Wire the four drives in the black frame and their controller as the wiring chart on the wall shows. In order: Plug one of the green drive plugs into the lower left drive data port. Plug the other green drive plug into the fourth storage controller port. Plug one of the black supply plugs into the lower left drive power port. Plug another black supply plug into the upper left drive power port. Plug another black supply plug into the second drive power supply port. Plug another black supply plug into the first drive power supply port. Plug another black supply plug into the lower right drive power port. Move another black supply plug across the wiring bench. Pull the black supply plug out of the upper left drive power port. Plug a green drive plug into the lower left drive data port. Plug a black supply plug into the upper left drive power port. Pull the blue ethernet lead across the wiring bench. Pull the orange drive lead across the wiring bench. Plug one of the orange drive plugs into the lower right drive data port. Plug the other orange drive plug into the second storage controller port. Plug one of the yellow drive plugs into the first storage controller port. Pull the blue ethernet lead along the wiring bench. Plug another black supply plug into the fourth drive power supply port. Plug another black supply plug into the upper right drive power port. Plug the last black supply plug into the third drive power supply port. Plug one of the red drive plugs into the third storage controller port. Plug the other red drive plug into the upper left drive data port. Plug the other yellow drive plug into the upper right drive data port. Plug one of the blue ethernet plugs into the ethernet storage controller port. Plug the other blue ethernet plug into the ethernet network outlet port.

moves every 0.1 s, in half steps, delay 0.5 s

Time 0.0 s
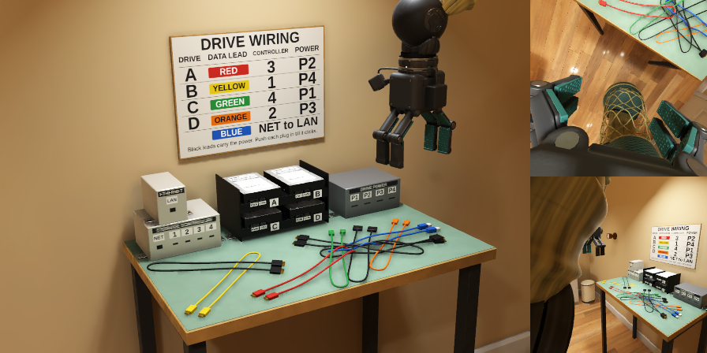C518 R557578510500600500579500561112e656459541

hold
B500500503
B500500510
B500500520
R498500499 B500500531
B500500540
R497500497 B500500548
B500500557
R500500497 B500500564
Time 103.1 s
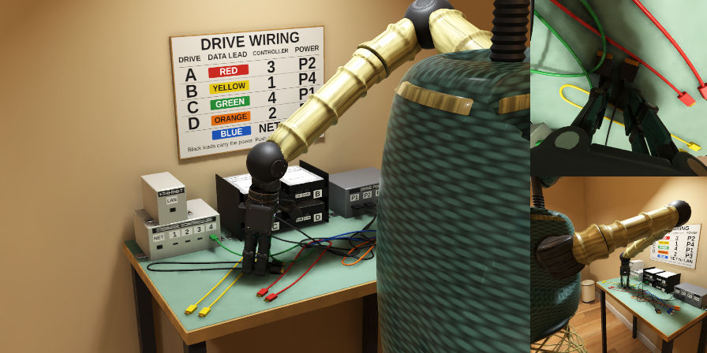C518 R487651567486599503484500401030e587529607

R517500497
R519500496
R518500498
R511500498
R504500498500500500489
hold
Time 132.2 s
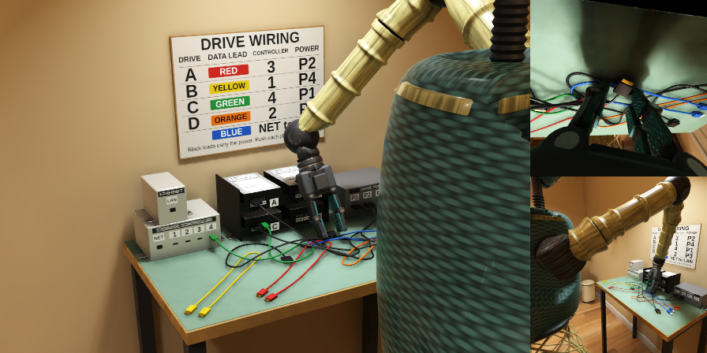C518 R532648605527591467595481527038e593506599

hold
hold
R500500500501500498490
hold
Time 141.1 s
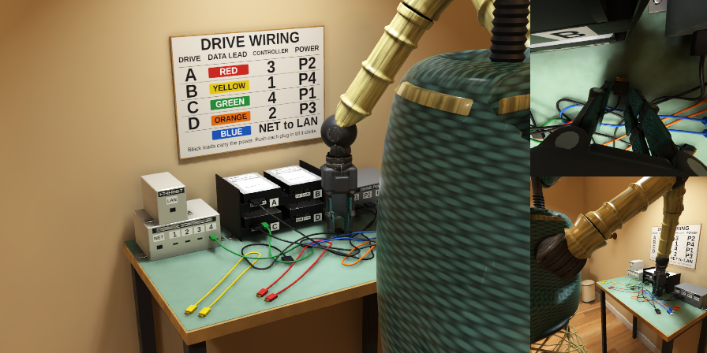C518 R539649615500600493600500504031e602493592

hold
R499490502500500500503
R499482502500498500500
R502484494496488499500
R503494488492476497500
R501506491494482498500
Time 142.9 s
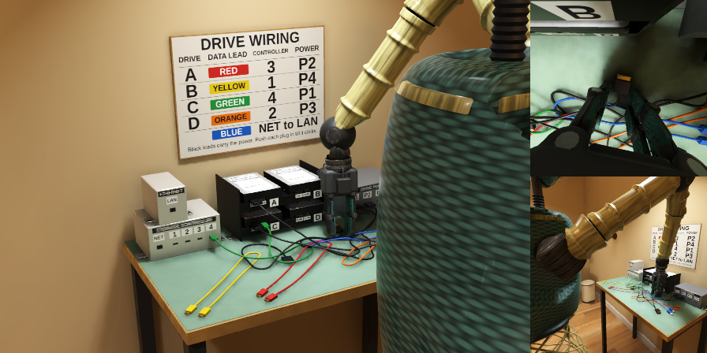C518 R539651613502599489599500516034e605497595

R497494505474494495496
R499496509479488496500
R498500506491486499500
R497500501498490499500
R497498498500496500500
hold
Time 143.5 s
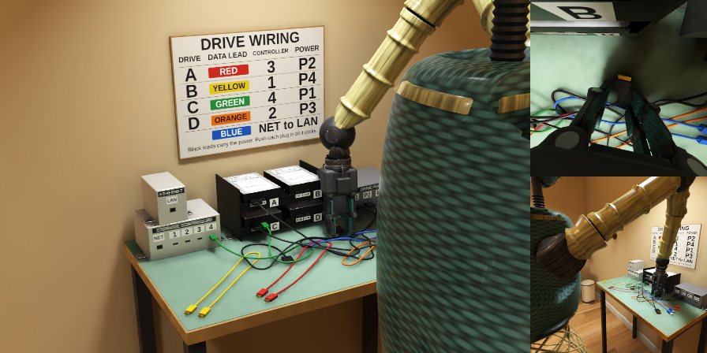C518 R539650613503599486599500517034e607499596

R502500501500500500492
R500500500
hold
hold
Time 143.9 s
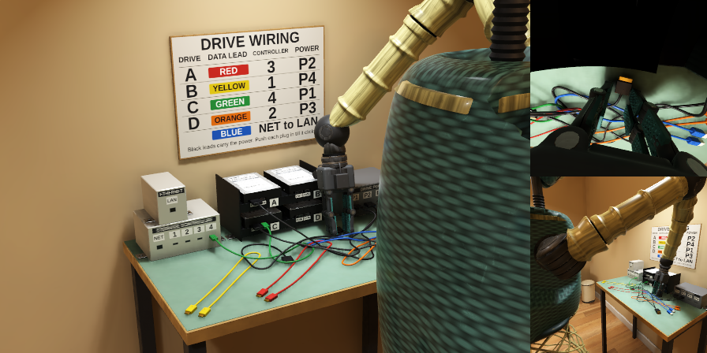C518 R539650615506597477597500524030e611505600

hold
hold
R498500499502500501500
R499502497515500503500
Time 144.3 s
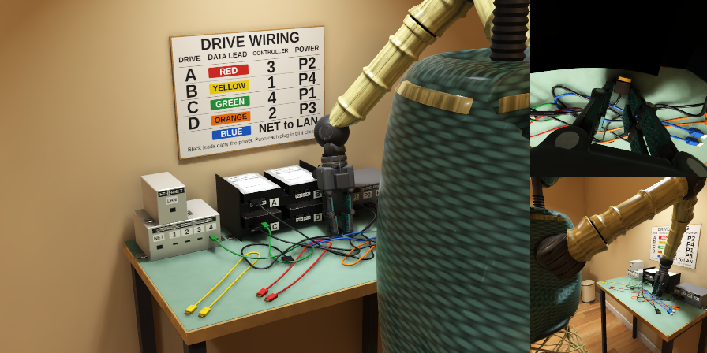C518 R539650615506597477597500525024e611505600

R502506494527500506500e471454467
R502502494520500506500
R501500496
hold
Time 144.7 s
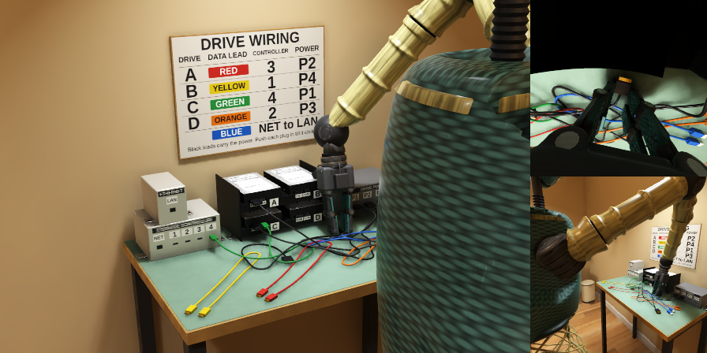C518 R539650615506597477597500525024e611505600

hold
hold
R500502500
R499506502
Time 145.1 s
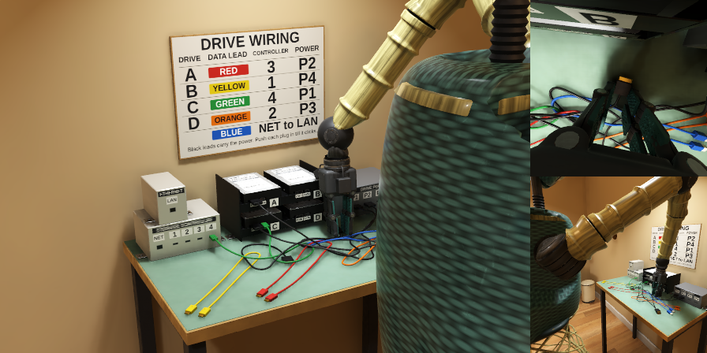C518 R539651614503599490597500525023e607499596

R500504500500500500490
R500502500502500501490
R500500500
hold
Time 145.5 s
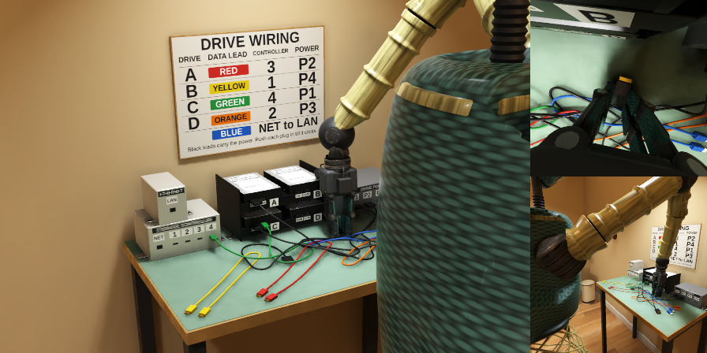C518 R539651614503599490597500525023e607498596

hold
hold
R491482499501498498500
R478464497501496498500
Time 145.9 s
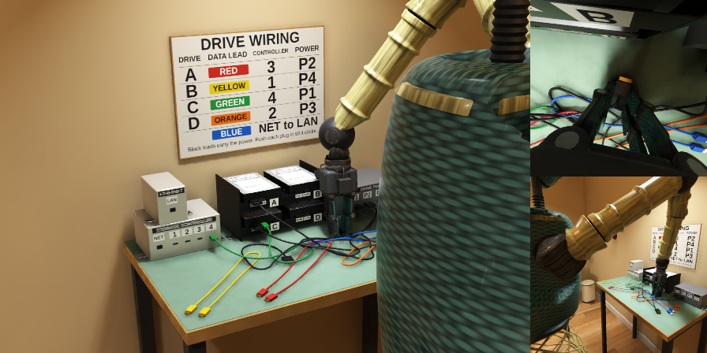C518 R539651614502599490597500525023e607498596

R453458491500486500500
R437464487500476500500
R434478495500476500500e467508503
R442490501500484500500e471516507
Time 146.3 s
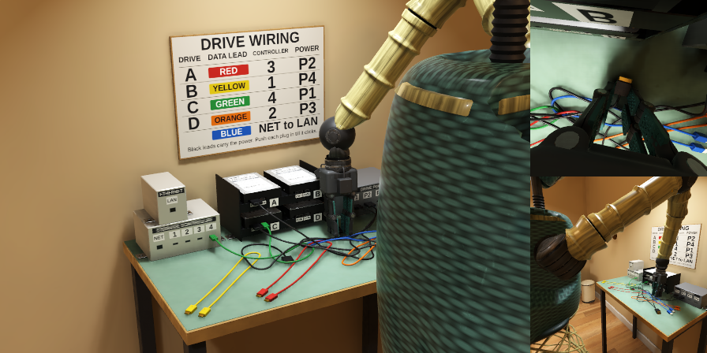C518 R539651614502599490597501525023e607498596

R460500507500492500500
R476502508500496500500
R488500504
hold
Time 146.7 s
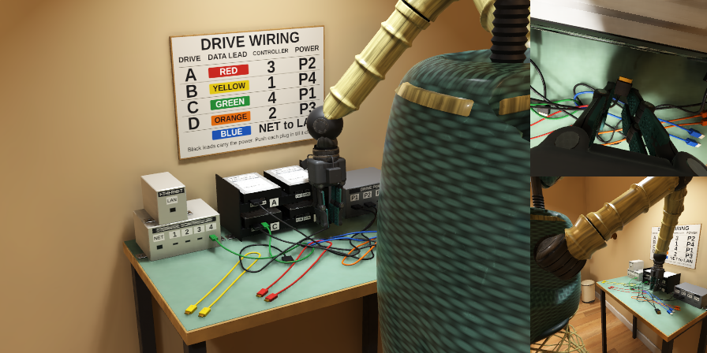C518 R530643613504600491594500535023e603495593

hold
hold
hold
hold
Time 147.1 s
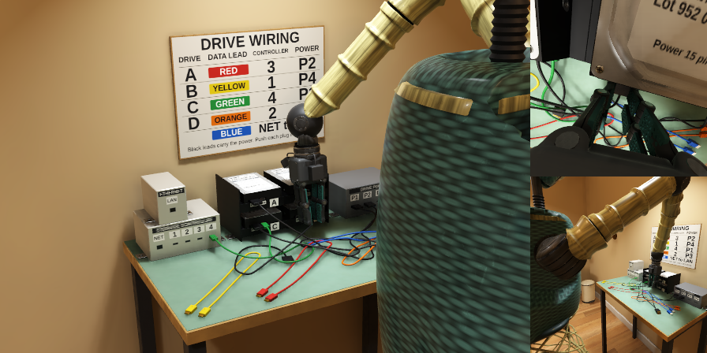C518 R521642614505599491591499542023e598498595

R500500500
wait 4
R497498508
R495496516
R494500513
R496504507
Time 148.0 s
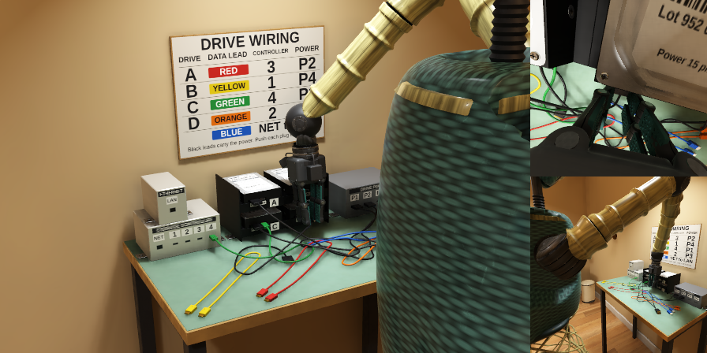C518 R520642614505599491591500542023e598498595

R497506505
R497506505
R498504506
R498500506
R496496507
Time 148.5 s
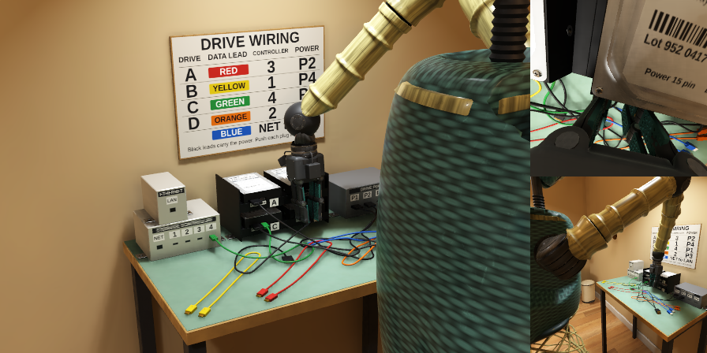C518 R520642616505599491591500542023e598499595

R492496509
R492496512
R492496516
hold
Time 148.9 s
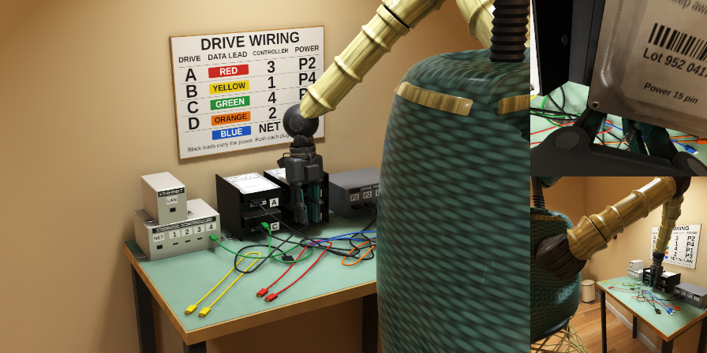C518 R519643617505599491591500542023e597501596

hold
R497500505
R502502497
R503500495
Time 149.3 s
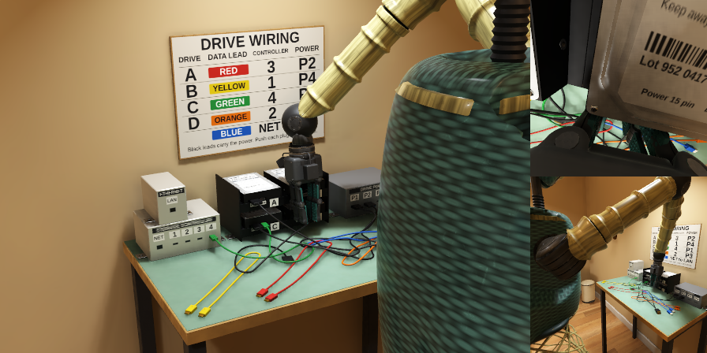C518 R519643618506599489591499542023e597501596

hold
hold
hold
hold
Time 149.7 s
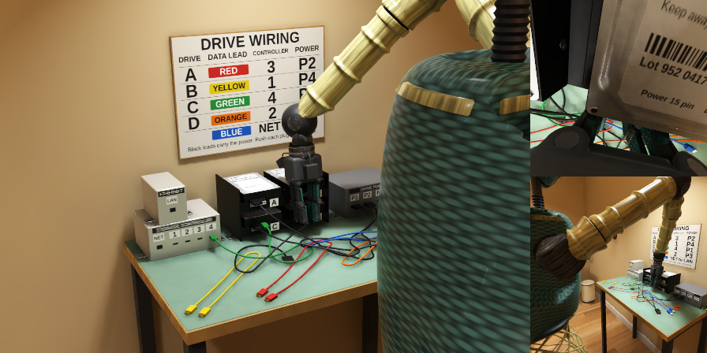C518 R519643618506599489591499542023e597501596

hold
R498500499
hold
R499502502
R498500503
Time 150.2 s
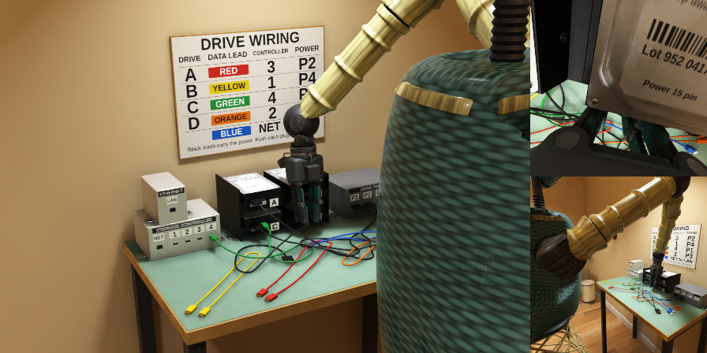C518 R519643617505599491591500542023e597500595

R498500503
R497498505
R497498508
R496498509
R495498511
hold
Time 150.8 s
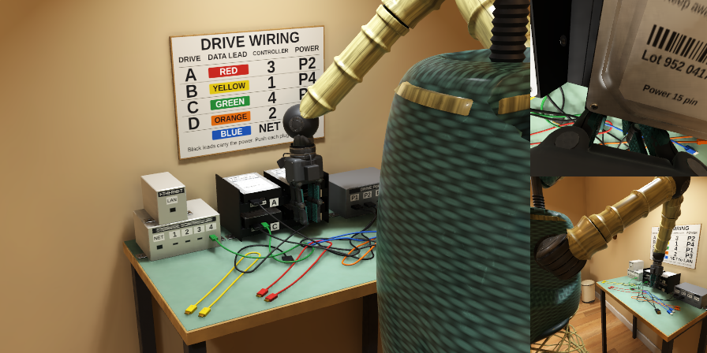C518 R519643617505599491591500542023e596500596

hold
R499500502e509498501
R502500497e508494498
R503500495e504494498
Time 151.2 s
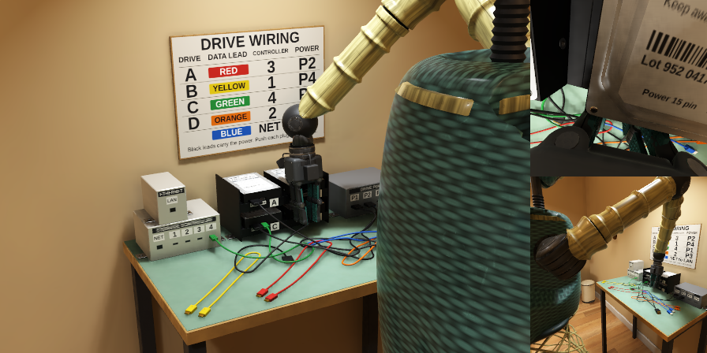C518 R519643618505599489591499542023e596501596

R501498496e501498498
hold
R499500502
R498500503
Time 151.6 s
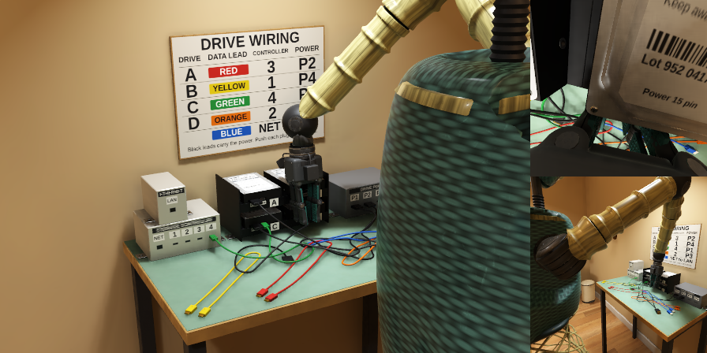C518 R519643617505599491591499542023e597501596

R497498505
R497498505
R496498507
R496498509
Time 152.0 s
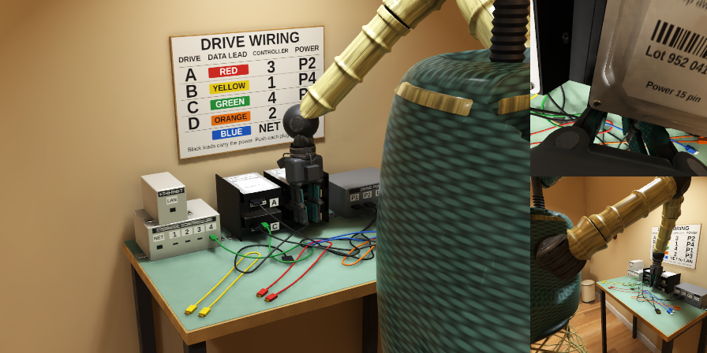C518 R519643617505599491591500542023e597501596

R496498509
R496498509
R496498509503500502500
hold
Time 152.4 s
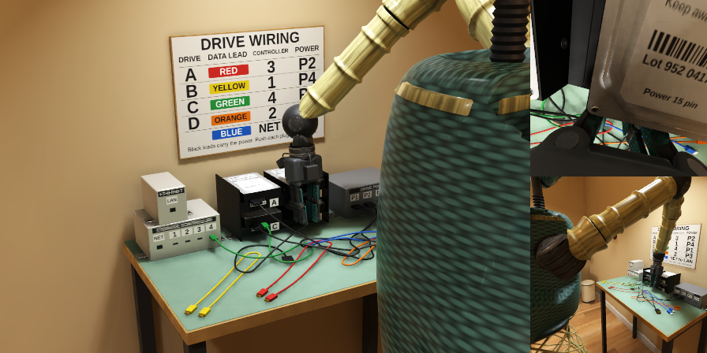C518 R519643618505599490591499542023e597501596

hold
R496498509
R497498512
R495496511
R494496513
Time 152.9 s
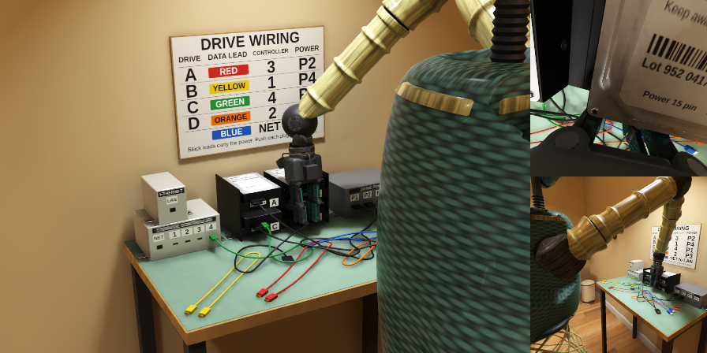C518 R519643618505599489591500542023e597502597

hold
R494496513
hold
hold
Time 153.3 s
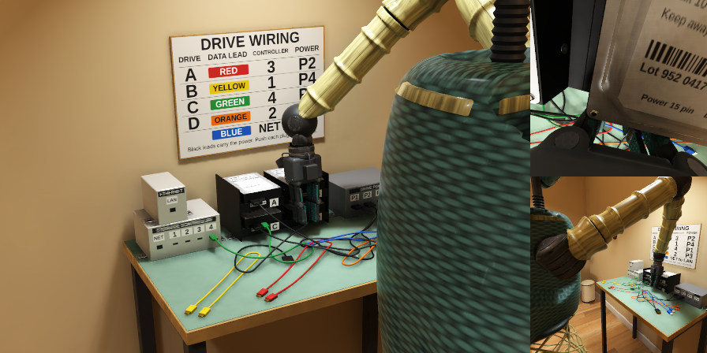C518 R518643618505599489590500543023e597502597

R498496506
R499496502497500498510
R500496500497500498506
hold
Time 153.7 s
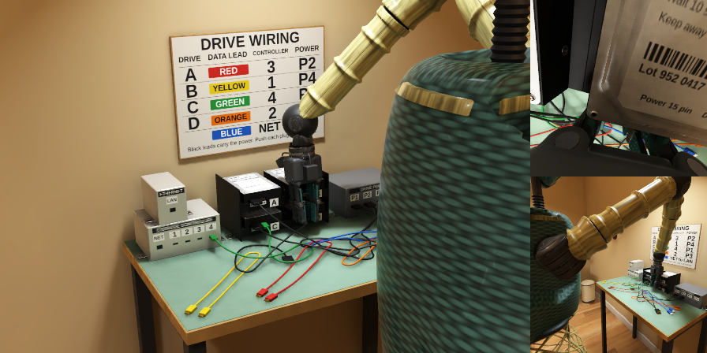C518 R518643619504600491590500543023e597502596

R501498503498500499500
R501496503
R501488503
R499480502
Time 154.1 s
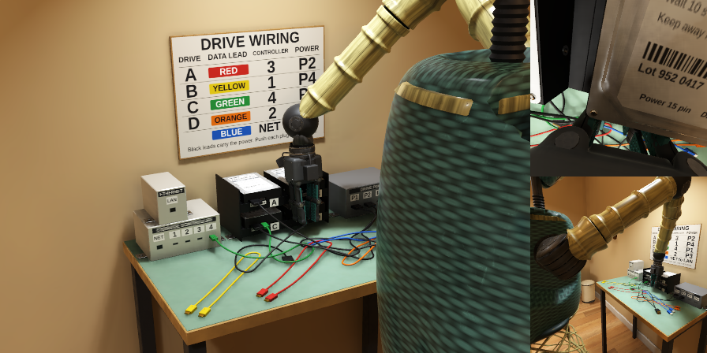C518 R518643619504600491590500543029e597501596

R499482502
hold
R500498500
hold
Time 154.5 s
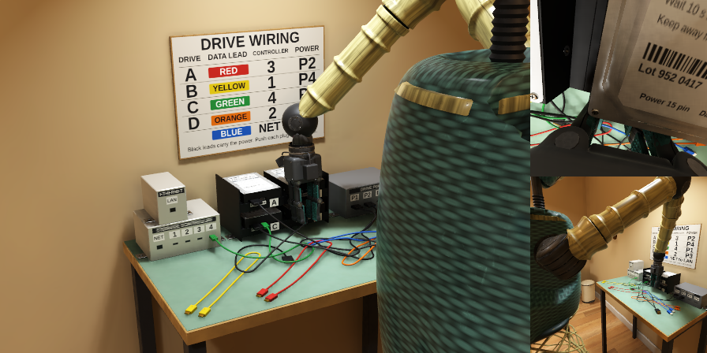C518 R518643619504600491590500543029e597501596

R499496497
R505480484498500499500
R512462463497500498503
R518462428491500496500e523470484
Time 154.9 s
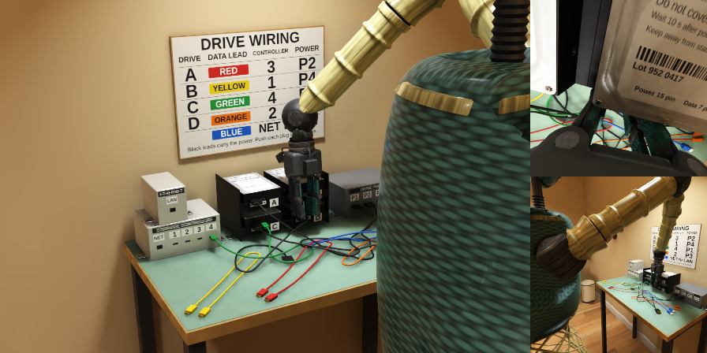C518 R518640619504599491590500543029e598500595

R516476398486500493500e517480489
R497490388479500489500
R472500389473500487500
R449514395471500486500
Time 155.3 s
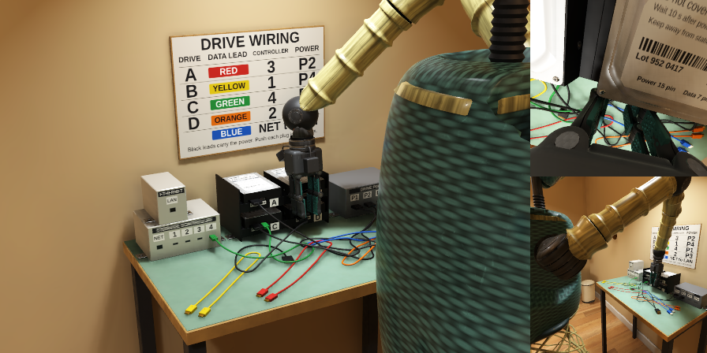C518 R519637617505599490590500543029e599498595

R440526408473500487500e431554522
R446540433478500490500
R459548464486500496500
R475544484491500499500
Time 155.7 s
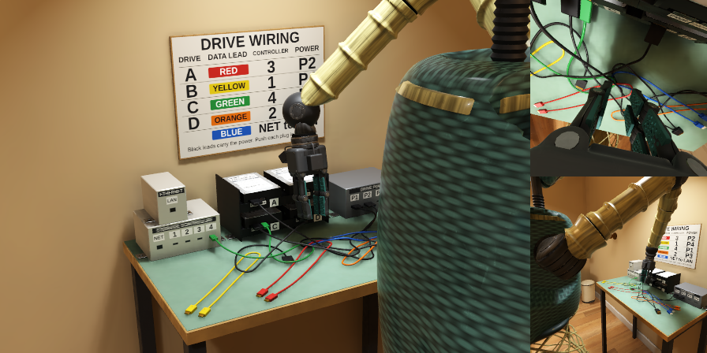C518 R520633595510597478591500542032e601493592

R487532494
R494518498
R498506499
hold
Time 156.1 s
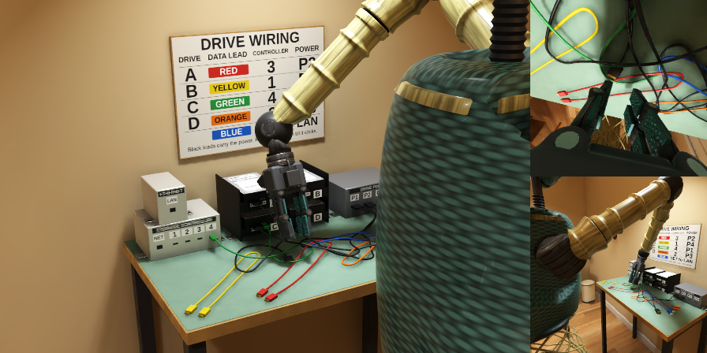C518 R509639579518591462590499543032e587502595

hold
hold
hold
hold
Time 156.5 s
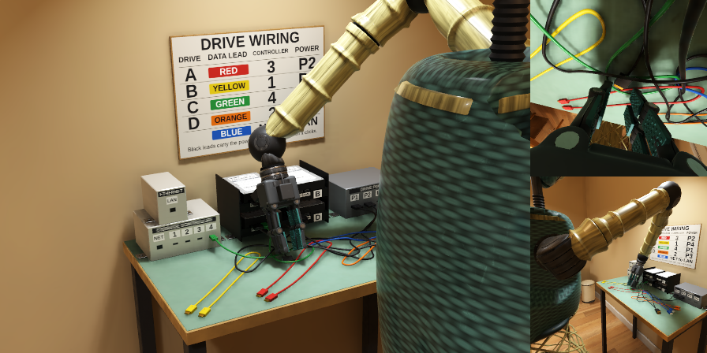C518 R506645577519590460590500543032e581509597

hold
R500502500
R500506500
R500510500
R500512500
R500512500
R500510500
R500510500
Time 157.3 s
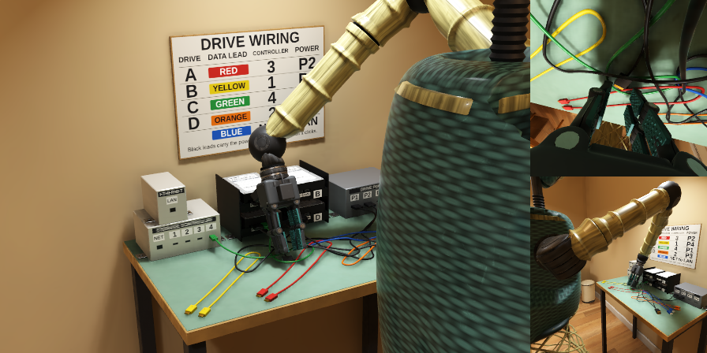C518 R506645577518590460590500543032e581509597

R498512499
R498512499e498510503
Re502506504
R500500500
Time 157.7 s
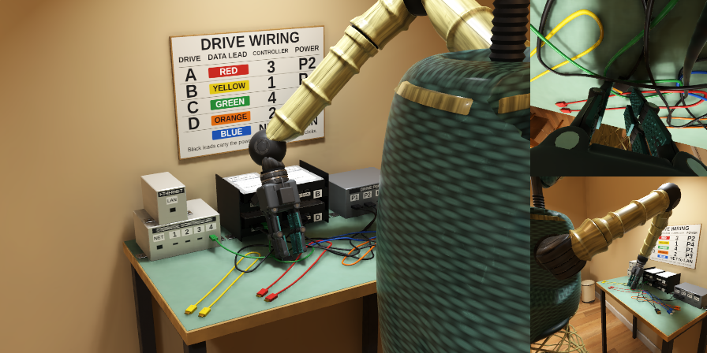C518 R506648578519590460590500543032e580510597

hold
hold
hold
hold
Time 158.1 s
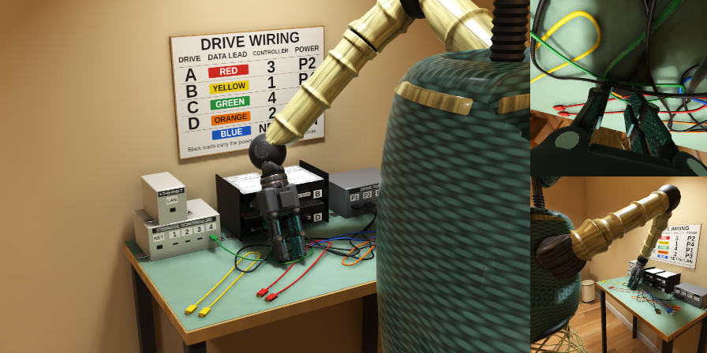C518 R506650578519590460590500543032e580512598

hold
R500500500500500500483
hold
hold
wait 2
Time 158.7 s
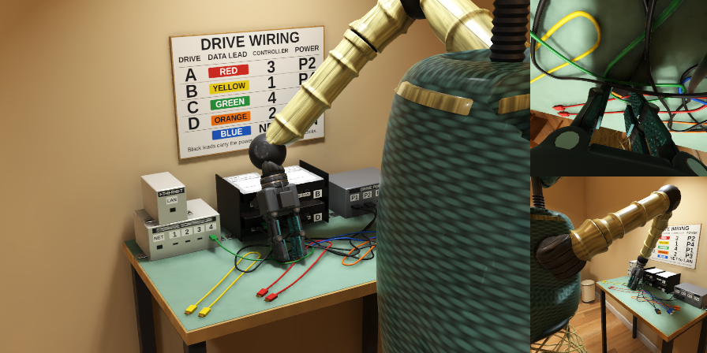C518 R506650578519590460590500543032e580512598

hold
hold
hold
R507488486500490500500
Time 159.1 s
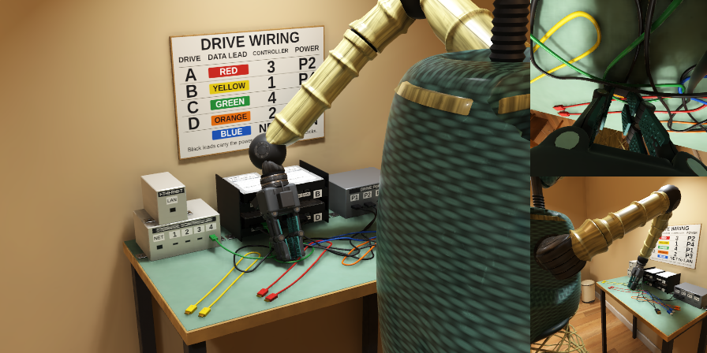C518 R506649578519590460590500543023e580512598

R515478469501480498500
R527478448503466499500
R535484432500452500500
R543492430498440499500
R541496448499434497500e472482477
R540498461499432497500e473488480
R539500470498430499500e473486480
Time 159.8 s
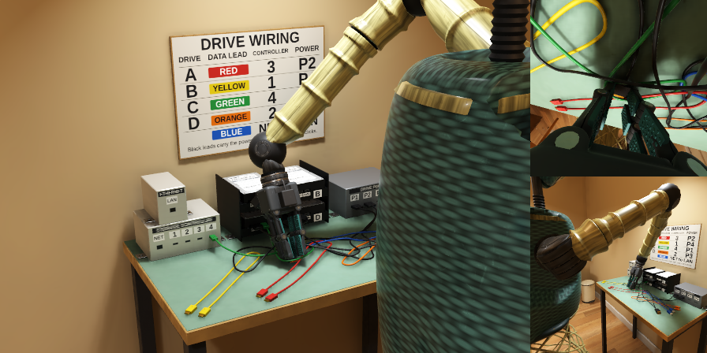C518 R508647575521590462587500549023e579509596

R537500476500430500500e476482477
R537500484500432500500e479482477
R538500489501432498500e484480477
R540500497501432498500e490478479
